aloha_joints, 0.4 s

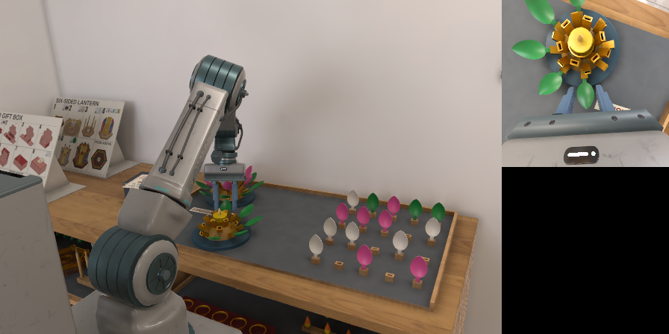R joints 0 46 30 85 -21 72 10, 555 168 56, -26 -10 -96, -42 91 2, 39. Torso joints 462. Base. Camera -364 -496 568, 80 50 -33, 51 -86 -5
[0.006, 0.796, 0.530, 1.481, -0.371, 1.259, 0.175, 0.36, 0.462, 0.000, 0.000, 0.000]

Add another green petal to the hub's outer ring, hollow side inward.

[-0.002, 0.775, 0.536, 1.403, -0.351, 1.352, 0.153, 0.36, 0.462, 0.000, 0.000, 0.000]
